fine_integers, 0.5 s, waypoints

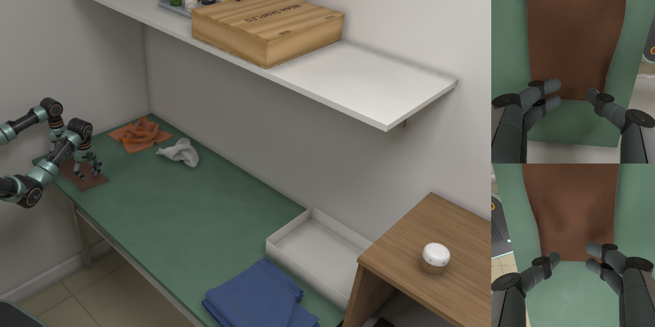R 588 -126 54, 6 8 -100, 97 -25 4, 30, tips 0 -24 145, 12 23 147, -12 23 147. L 635 57 52, 3 -7 -100, -97 25 -4, 30, tips 0 24 145, 12 -23 146, -12 -23 146. Base. Camera -463 -1428 1243, 72 39 -58, 50 -87 4
58770,-12634,5370,-24591,-19118,-1460,3034,0,-2438,14543,1151,2303,14674,-1152,2308,14680,63508,5729,5168,19076,-24685,1094,2977,0,2393,14511,1152,-2302,14621,-1152,-2286,14649,0,0,0

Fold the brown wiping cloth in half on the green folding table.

59210,-12903,5031,-24539,-19064,-1393,3068,0,-2467,14550,1152,2352,14714,-1152,2350,14702,64013,5472,4866,19062,-24655,971,3034,0,2419,14517,1152,-2329,14614,-1151,-2352,14643,6059,-1786,0
